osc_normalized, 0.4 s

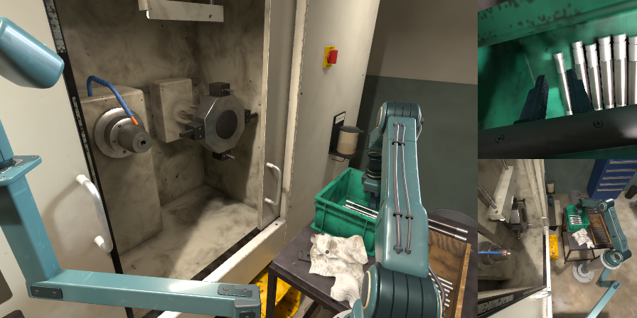R 537 -296 857, 7 -22 -97, -69 69 -21, 26. Camera -261 253 1418, 90 -6 -42, -6 -100 0

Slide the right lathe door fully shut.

[-0.055, 0.124, 0.548, 0.017, -0.020, 0.013, 0.53]
